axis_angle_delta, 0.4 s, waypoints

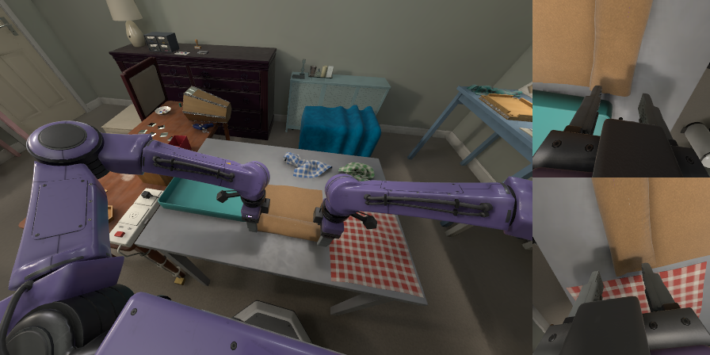R 403 -99 55, 0 0 -100, 100 4 0, 58. L 397 120 55, 0 0 -100, -100 -4 0, 56. Base. Camera 126 18 591, 64 15 -75, 23 -97 0

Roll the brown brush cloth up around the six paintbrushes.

right position: -0.4 -0.5 -0.8; rotation: -0.08 0.33 -0.94 0.1; gripper: 5.2
left position: -0.6 0.4 -0.8; rotation: 0.88 0.47 0.07 0.3; gripper: 5.1
